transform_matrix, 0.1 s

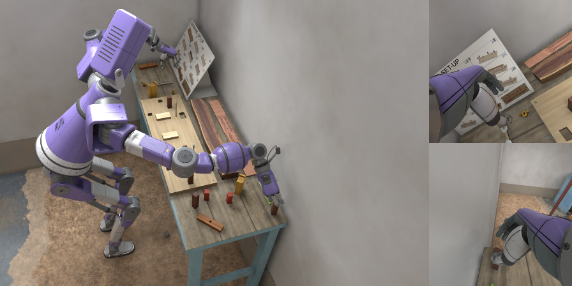R 675 -543 905, 44 -11 -89, -24 -97 0, 37, tips 15 21 125, 24 72 125, 6 73 125, -10 40 66. L 452 373 971, 1 0 -100, -100 0 -1, 54, tips 15 -12 124, 24 -81 125, 6 -81 125, -10 -40 66. Base. Camera 56 -1259 2107, 28 64 -72, 94 -33 7
right matrix: 0.867 -0.237 0.439 0.675 -0.211 -0.972 -0.108 -0.543 0.452 0.001 -0.892 0.905; gripper: 0.037; thumb: 0.015 0.021 0.125; index: 0.024 0.072 0.125; middle: 0.006 0.073 0.125; ring: -0.010 0.040 0.066
left matrix: 0.000 -1.000 0.009 0.452 -1.000 0.000 -0.004 0.373 0.004 -0.009 -1.000 0.971; gripper: 0.054; thumb: 0.015 -0.012 0.124; index: 0.024 -0.081 0.125; middle: 0.006 -0.081 0.125; ring: -0.010 -0.040 0.066
base: 0.000 0.000 0.000

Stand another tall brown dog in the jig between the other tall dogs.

right matrix: 0.854 -0.279 0.439 0.676 -0.245 -0.960 -0.133 -0.544 0.459 0.006 -0.889 0.890; gripper: 0.028; thumb: 0.016 0.028 0.124; index: 0.024 0.070 0.125; middle: 0.006 0.070 0.124; ring: -0.010 0.040 0.065
left ring: -0.010 -0.040 0.065
